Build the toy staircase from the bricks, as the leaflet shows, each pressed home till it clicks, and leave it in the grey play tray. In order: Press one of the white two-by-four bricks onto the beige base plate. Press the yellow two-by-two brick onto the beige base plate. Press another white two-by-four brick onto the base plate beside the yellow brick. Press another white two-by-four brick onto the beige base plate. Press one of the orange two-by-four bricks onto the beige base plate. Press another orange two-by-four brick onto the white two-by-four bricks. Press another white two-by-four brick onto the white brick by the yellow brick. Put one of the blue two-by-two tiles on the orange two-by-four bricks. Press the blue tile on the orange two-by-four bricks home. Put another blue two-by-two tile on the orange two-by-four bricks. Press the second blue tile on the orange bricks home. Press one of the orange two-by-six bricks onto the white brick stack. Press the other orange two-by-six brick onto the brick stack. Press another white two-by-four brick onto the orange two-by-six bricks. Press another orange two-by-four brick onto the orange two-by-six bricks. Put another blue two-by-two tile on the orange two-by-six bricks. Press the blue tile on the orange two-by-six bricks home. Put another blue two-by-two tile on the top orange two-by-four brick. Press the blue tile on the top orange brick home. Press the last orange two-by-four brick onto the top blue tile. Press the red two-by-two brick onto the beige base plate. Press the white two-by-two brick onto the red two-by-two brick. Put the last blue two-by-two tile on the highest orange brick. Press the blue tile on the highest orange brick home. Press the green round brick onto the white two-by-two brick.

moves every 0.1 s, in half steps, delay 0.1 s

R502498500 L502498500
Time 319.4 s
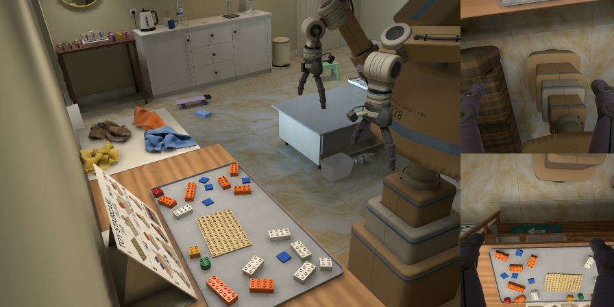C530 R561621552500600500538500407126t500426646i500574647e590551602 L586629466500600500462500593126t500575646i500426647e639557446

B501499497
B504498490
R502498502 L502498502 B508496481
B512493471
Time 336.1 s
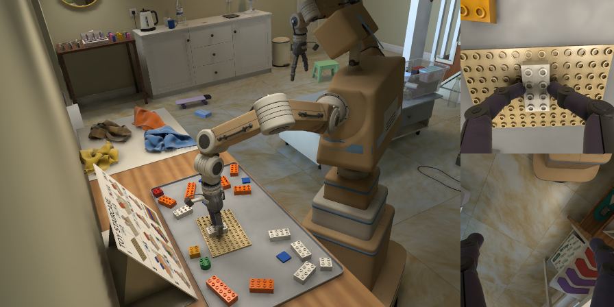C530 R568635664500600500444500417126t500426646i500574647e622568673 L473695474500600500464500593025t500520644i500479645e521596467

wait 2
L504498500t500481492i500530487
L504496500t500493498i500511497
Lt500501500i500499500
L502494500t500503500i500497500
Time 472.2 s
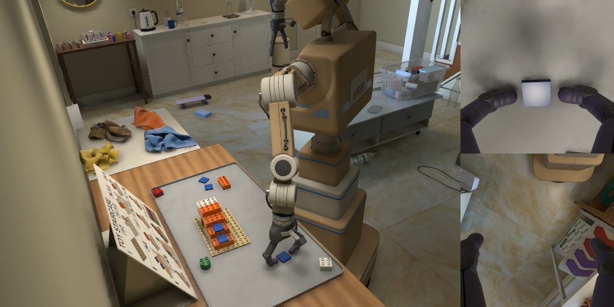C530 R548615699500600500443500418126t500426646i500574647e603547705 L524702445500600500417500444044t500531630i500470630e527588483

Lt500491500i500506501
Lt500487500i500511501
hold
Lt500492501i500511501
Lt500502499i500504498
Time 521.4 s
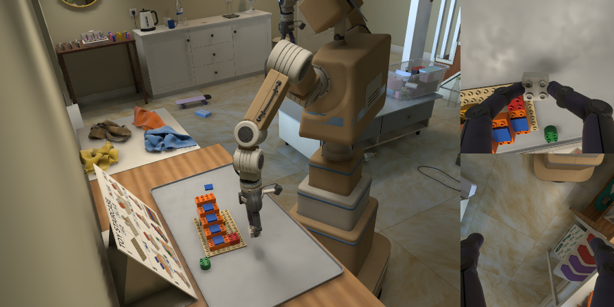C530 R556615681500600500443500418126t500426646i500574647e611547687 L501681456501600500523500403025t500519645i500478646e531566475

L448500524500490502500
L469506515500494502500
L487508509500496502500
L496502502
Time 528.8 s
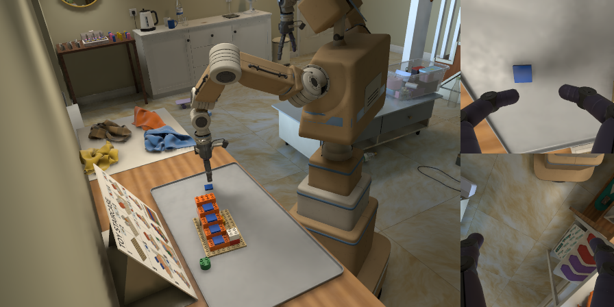C530 R556615681500600500443500418126t500426646i500574647e611547687 L464686535501600499519499402045t500534635i500472630e490574509

L497530512t500495500i500510497
L500516504t500500501i500499500
Lt500500499
L500498500
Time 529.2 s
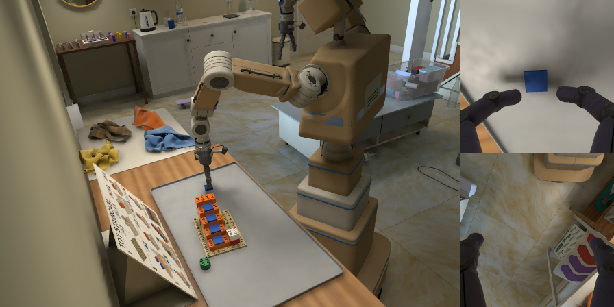C530 R556615680500600500443500418126t500426646i500574647e611547687 L463694539501600499518499402037t500529632i500476629e486579514

hold
hold
L502498500
L502510500
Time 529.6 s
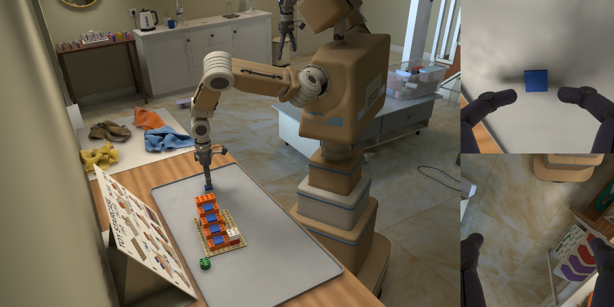C530 R556615681500600500443500418126t500426646i500574647e611547687 L462694539500600500518500402044t500530630i500470630e486580514

L502524500
L502530500
L502528500
L502518500
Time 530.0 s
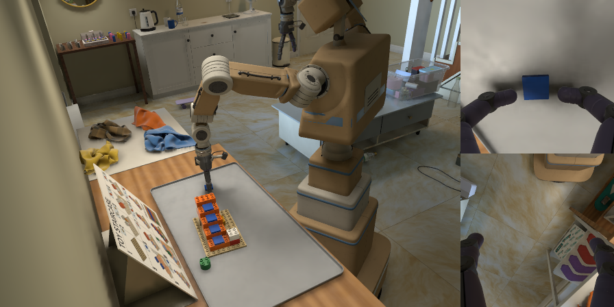C530 R556615681500600500443500418126t500426646i500574647e611547687 L462700539501600500518500402044t500530630i500470630e484583515

L504510500
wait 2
Li500500501
hold
Lt500492500i500505501
L504500500t500487500i500511501
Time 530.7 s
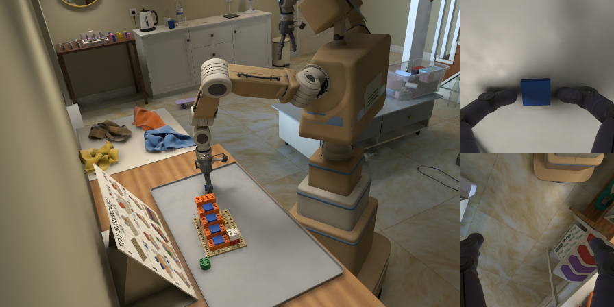C530 R556615681500600500443500418126t500426646i500574647e611547687 L462702539500600500518500402044t500531630i500470630e483585516

Lt500488500i500512500
L504500498t500492500i500512500
Lt500500498i500507497
Lt500494495i500516491
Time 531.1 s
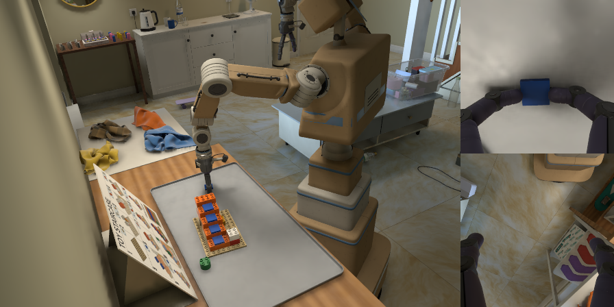C530 R556615681500600500443500418126t500426646i500574647e611547687 L462702540500600500518500402027t500520631i500477631e483585516

L504498498t500489491i500523485
L504482498t500488493i500521488
L503460494t500484492i500523488
L504434474500498500500
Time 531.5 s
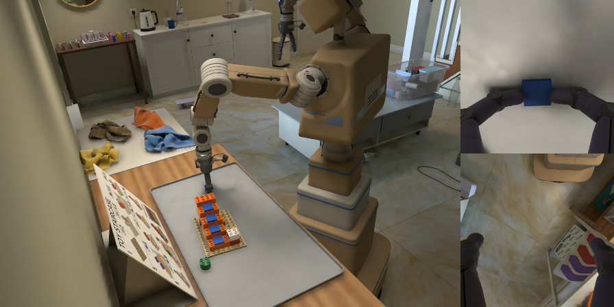C530 R556615680500600500443500418126t500426646i500574647e611547687 L462701539500600500518500402026t500521629i500479629e484584515

L504416450500496500500i500523488
L506418423500492500500t500484491i500524487e551452436
L508426403500490500500
L511432393498490500500
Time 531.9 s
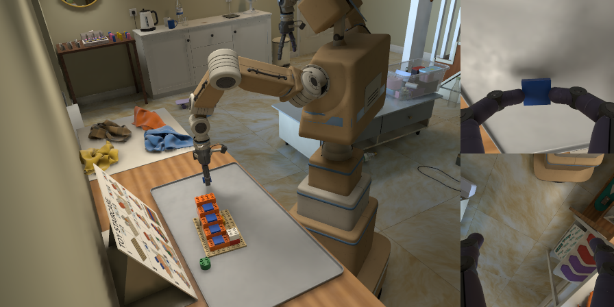C530 R556615680500600500443500418126t500426646i500574647e611547687 L463686529500600501521501402025t500521630i500479630e492575504

L509438393498492498500
L509448391498490498500
L509462391498490500500e544478472
L508480405498492500500
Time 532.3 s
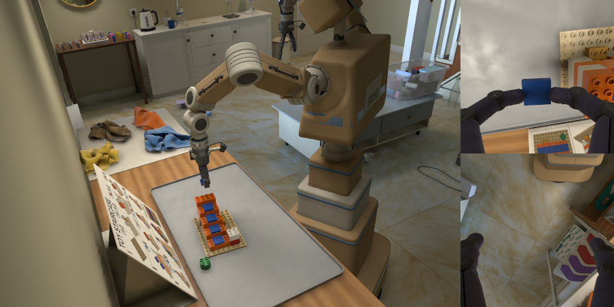C530 R556615680500600500443500418126t500426646i500574647e611547687 L464674506500600501527501404025t500521630i500479630e506569490

L508496423498494500500
L506510451
L504514478498498500500
L503508492
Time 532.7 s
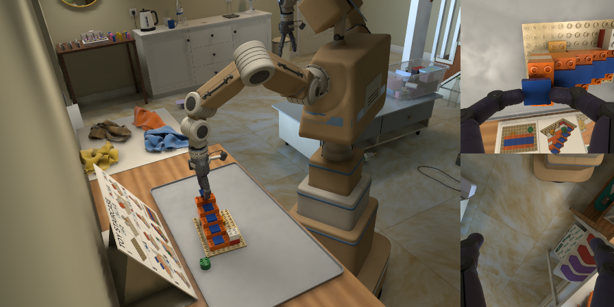C530 R556615680500600500443500418126t500426646i500574647e611547687 L465673490500600501532501405025t500521630i500479630e511568486

hold
L504498502498500500500
hold
hold
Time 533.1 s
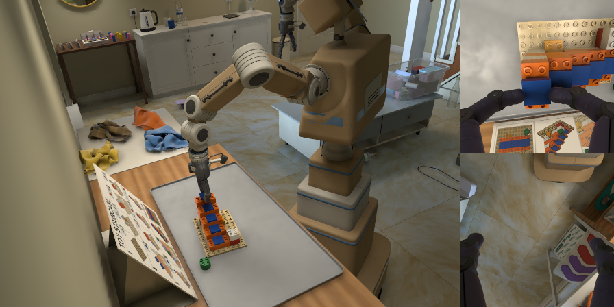C530 R556615681500600500443500418126t500426646i500574647e611547687 L465675489500600500532500405025t500521630i500479630e510569485

L502496500
hold
L502498502
L500498502
L500500500
L502502500
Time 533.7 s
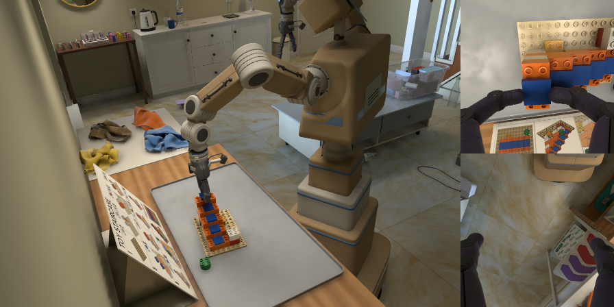C530 R556615680500600500443500418126t500426646i500574647e611547687 L465675489500600500532500405025t500521630i500479630e510569486

L504504500
L504506500
hold
hold
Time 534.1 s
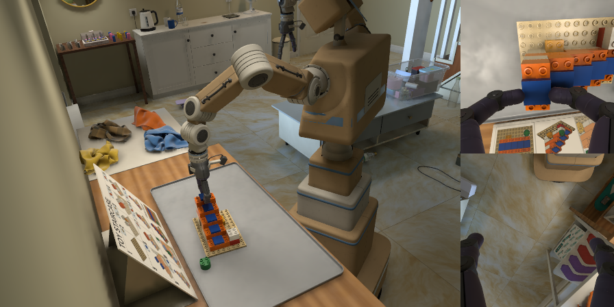C530 R556615681500600500443500418126t500426646i500574647e611547687 L465676489500600500532500405025t500521630i500479630e510570485

L504498500t500488493i500519491
L504492500t500496498i500507498
L504486500t500501500i500499500
L502480504t500503500i500497500
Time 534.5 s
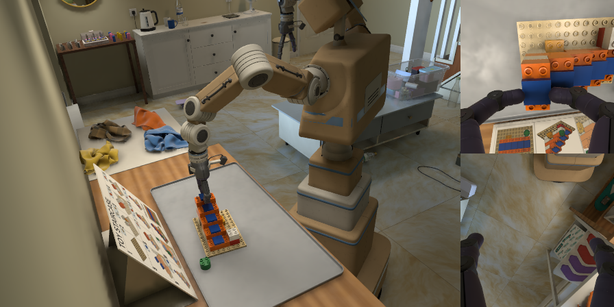C530 R556615680500600500443500418126t500426646i500574647e611547687 L465675489500600500532500405025t500521630i500479630e510570485

L499482514t500505500i500495500
L496490524t500505500i500496500
L496498524
L497504518i500499500
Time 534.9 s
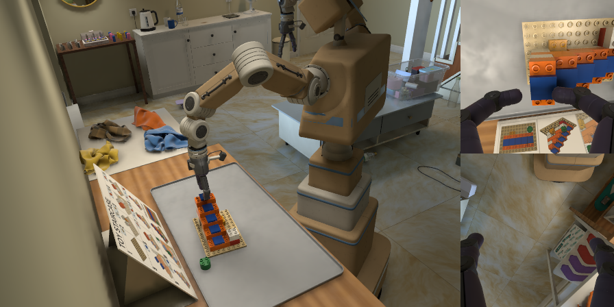C530 R556615681500600500443500418126t500426646i500574647e611547687 L464673492500600500532500405033t500525630i500475630e510568487

L499512510
L502518504
L502518502t500500501
L502518502502500500500
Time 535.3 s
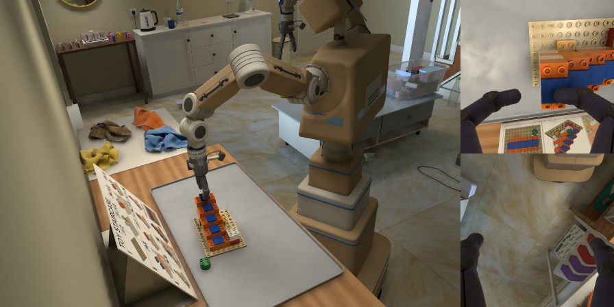C530 R556615680500600500443500418126t500426646i500574647e611547687 L463675494500600499532499405035t500526628i500474630e508570487

Lt500501503
L502506502t500501504
L502478502t500501505
L502450502t500501505
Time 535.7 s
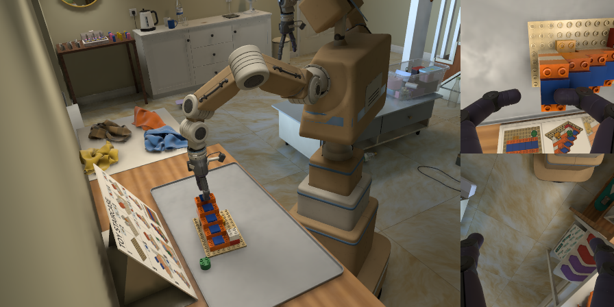C530 R556615681500600500443500418126t500426646i500574647e611547687 L463676494500600499532499405035t500526627i500474630e507571487

L504454502t500500502
Lt500500499
hold
hold
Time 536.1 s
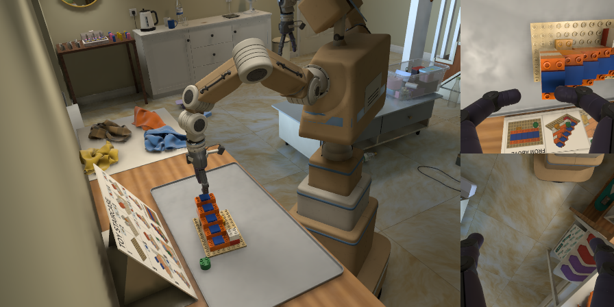C530 R556615681500600500443500418126t500426646i500574647e611547687 L464669494500600500532500405036t500527631i500474630e510566488

Li500499501
L502496500t500505505i500494506
Lt500517513i500479515
Lt500534516i500463516
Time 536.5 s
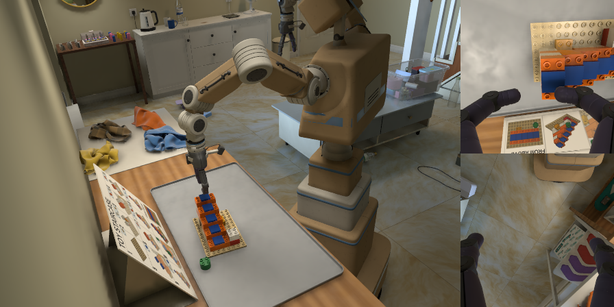C530 R556615680500600500443500418126t500426646i500574647e611547687 L463669494500600500532500405039t500528631i500473632e510566488

Lt500535511i500460510
Lt500530503i500473502
Li500487499
hold
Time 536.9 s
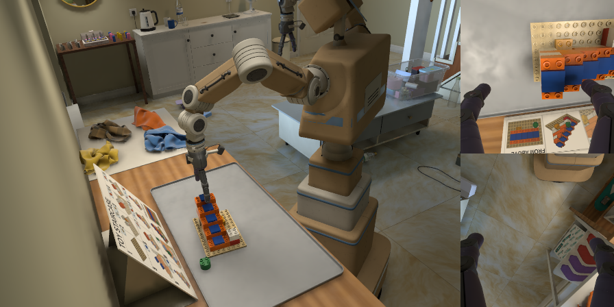C530 R556615680500600500443500418126t500426646i500574647e611547687 L463669494500600500532500405121t500567647i500430648e510566488

Lt500502499
L504496498t500495500i500506500
L503490486t500488500i500512500
L504484470500498500500t500488500
